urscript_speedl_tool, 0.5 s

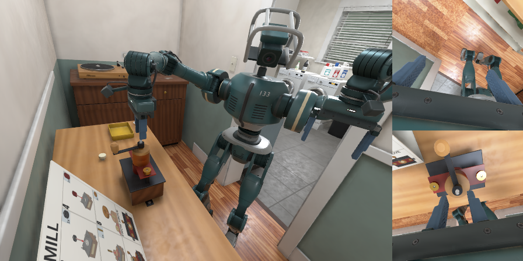R -140 296 498, 0 100 1, -51 -1 86, 35. L 392 213 405, 0 100 0, -82 0 57, 110. Base. Camera 529, 6 47 88, 99 -13 0

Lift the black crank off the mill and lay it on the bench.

speedl(in_tool([0.000, 0.000, 0.080, 0.00, 0.00, 0.00]), a=5) # right
rq_move(255) # right
speedl(in_tool([0.000, 0.000, 0.000, 0.00, 0.00, 0.00]), a=5) # left
rq_move(0) # left
set_base([0.000, 0.000, 0.000])
